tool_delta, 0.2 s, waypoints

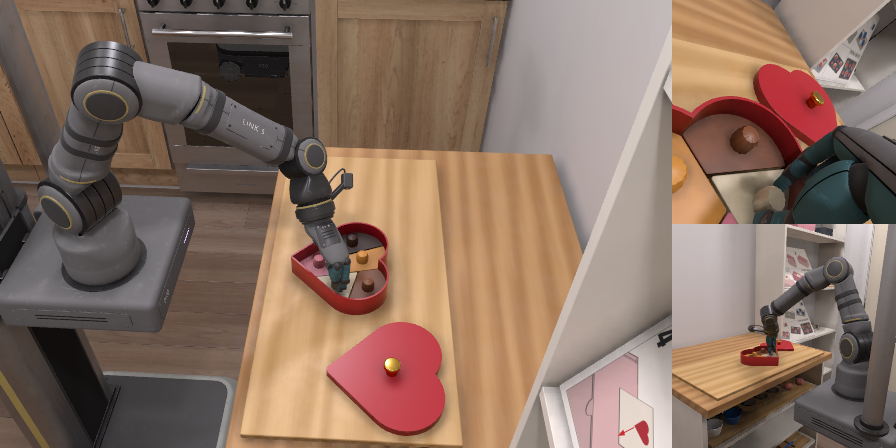R -1 816 724, 0 100 1, 40 0 -92, 11, tips 13 24 105, 13 57 105, 5 38 53. Base. Camera 860, 0 69 73, 100 0 0

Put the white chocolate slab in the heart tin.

R500500485500500500502t500499500i500501500m500500500 B500500500
